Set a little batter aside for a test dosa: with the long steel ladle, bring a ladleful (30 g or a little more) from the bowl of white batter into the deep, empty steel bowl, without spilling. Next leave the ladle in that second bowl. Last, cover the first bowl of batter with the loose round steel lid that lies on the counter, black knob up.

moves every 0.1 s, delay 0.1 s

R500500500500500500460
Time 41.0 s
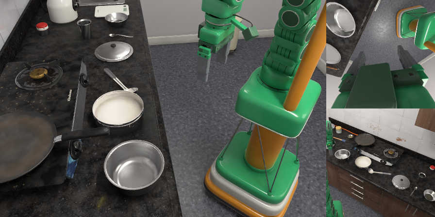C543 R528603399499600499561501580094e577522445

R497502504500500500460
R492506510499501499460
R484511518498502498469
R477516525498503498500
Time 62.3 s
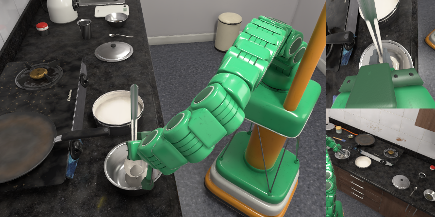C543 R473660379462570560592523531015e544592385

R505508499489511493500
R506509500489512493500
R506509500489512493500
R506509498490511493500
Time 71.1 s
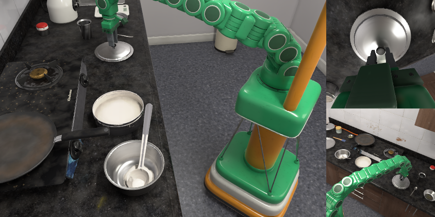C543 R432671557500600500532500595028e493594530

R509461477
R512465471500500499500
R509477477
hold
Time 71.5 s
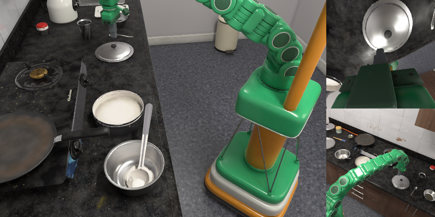C543 R436655547499600501532500595000e499578524

hold
hold
R498504505500500500540
R496509511500500500540
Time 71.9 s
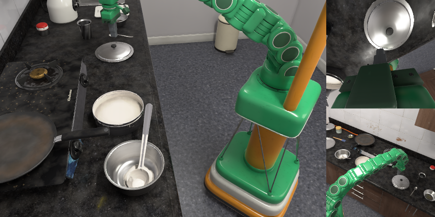C543 R436655546500600500532500595000e499577523

R495514516500500500540
R493518519500500500539
R494521519
R495521516
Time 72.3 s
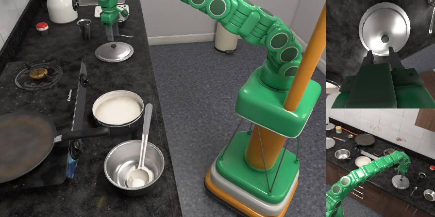C543 R434662553501600500532500595053e496584527

R496517511
R497512506
hold
hold
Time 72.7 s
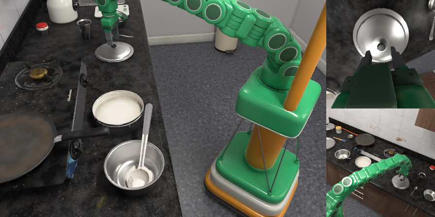C543 R432668557500600500532500595056e493592530

R500499500
hold
R500500500
R500504501
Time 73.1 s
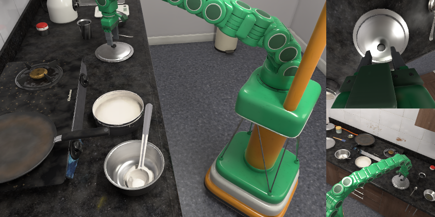C543 R432668557500600500532500595056e493591530

R500508501
R500512501
R500514501
R500514501
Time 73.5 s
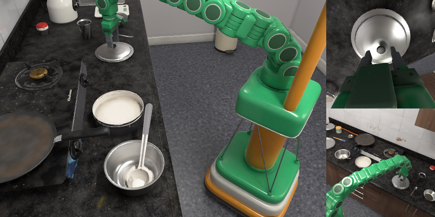C543 R432673558500600500532500595056e493593530

R500512501
R500510501
R500507500
hold
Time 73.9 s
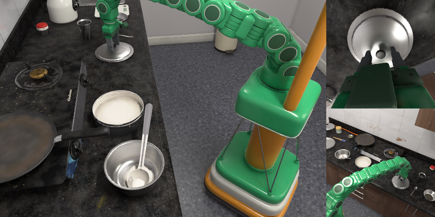C543 R432678558500600500532500595056e492596531

hold
R501500500500500500460
R500500500500500500460
R500500500499500500460
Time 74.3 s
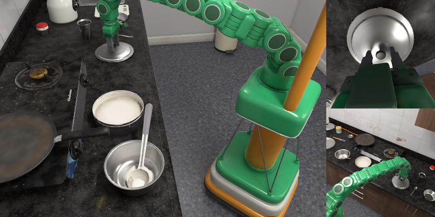C543 R432678558500600500532500595045e492596531

R500500500500500500462
hold
hold
hold
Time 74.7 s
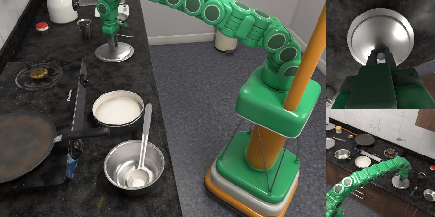C543 R432678558500600500532500595027e492596531

hold
R501494500
R501488500
R501480495
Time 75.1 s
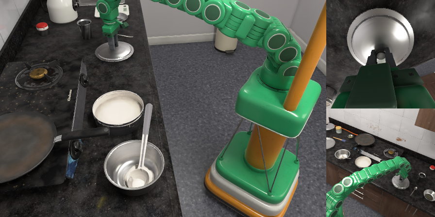C543 R432677558500600500532500595027e493596531

R501474489
R502469482e505480487
R504468475
R506469467
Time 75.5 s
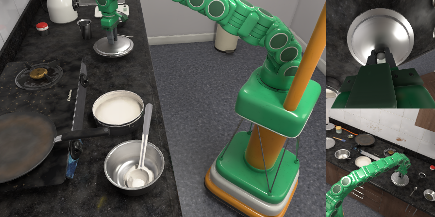C543 R433665552499600500532500595027e495588528

R506471462
R506477458
R508486454
R508491451
